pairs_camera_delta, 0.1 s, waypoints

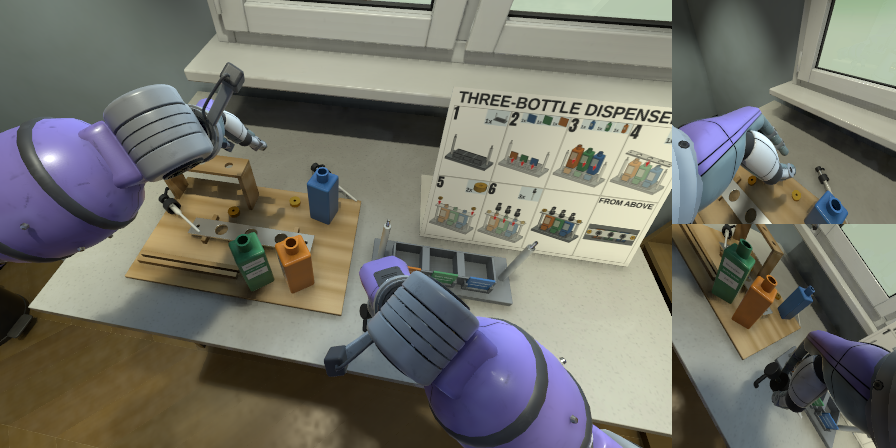R 73 131 477, 19 61 77, -21 -74 64, 14, tips 15 27 124, 15 67 125, 6 44 63, -10 42 57. L -134 -137 504, 47 11 88, 67 60 -43, 7, tips 15 -31 124, 16 -63 126, 6 -44 74, -10 -40 66. Base. Head 3 54. Camera 573, 0 -58 -81

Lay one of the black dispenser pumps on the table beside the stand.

R: position x=+44 y=+35 z=+52 rotation rx=-3.4 ry=+17.4 rz=-8.7 grip=-14 thumb thumb_x=+1 thumb_y=+16 thumb_z=-4 index index_x=+2 index_y=-15 index_z=-4 middle middle_x=+0 middle_y=+0 middle_z=+0 ring ring_x=+0 ring_y=-1 ring_z=+1 | L: position x=+1 y=+1 z=+0 rotation rx=+0.0 ry=-0.1 rz=+0.2 grip=-1 thumb thumb_x=+0 thumb_y=+1 thumb_z=+0 index index_x=+0 index_y=+0 index_z=+0 middle middle_x=+0 middle_y=+0 middle_z=+0 ring ring_x=+0 ring_y=+0 ring_z=+0 | base forward=+0 left=+0 turn_left=+0.0 | head pan=-0.1 tilt=-0.1
